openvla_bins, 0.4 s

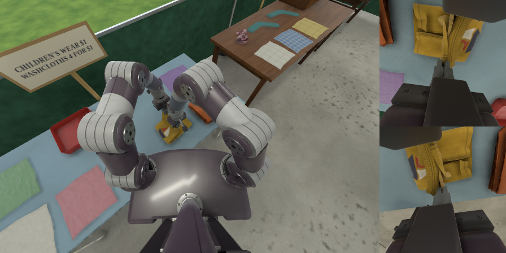R -75 -11 790, -6 37 93, 76 -59 28, 2. L -154 -94 831, 7 49 87, -76 59 -27, 6. Base. Camera 845, 0 -42 -91

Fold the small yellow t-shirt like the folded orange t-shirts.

127 128 128 128 128 128 0 127 128 128 128 128 128 17 127 129 128
